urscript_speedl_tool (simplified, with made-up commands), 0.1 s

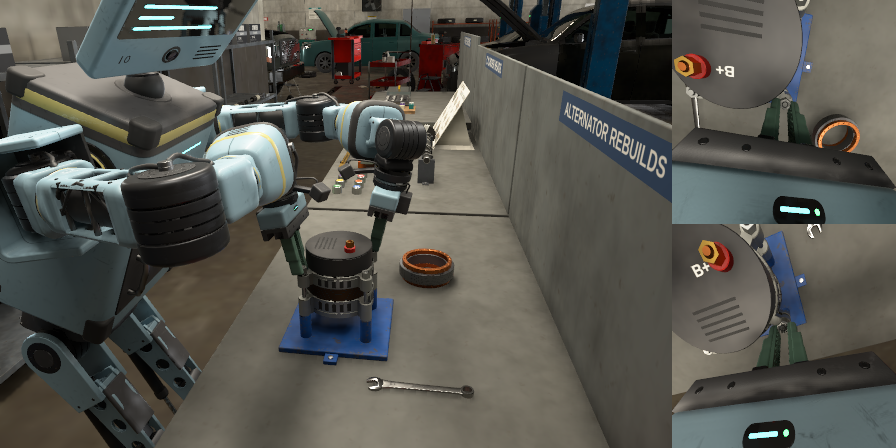R -75 398 776, 21 98 -6, -25 -1 -97, 12. L 69 396 865, -20 98 5, 24 0 97, 12. Base. Camera 1397, -1 38 92, 100 2 0

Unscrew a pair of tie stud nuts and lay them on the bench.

right: speedl(in_tool([0.003, 0.013, 0.000, 0.39, 0.01, -1.81]), a=5)
right: rq_move(255)
left: speedl(in_tool([0.001, 0.016, -0.001, 0.39, -0.02, -1.86]), a=5)
left: rq_move(255)
set_base([0.000, 0.000, 0.00])
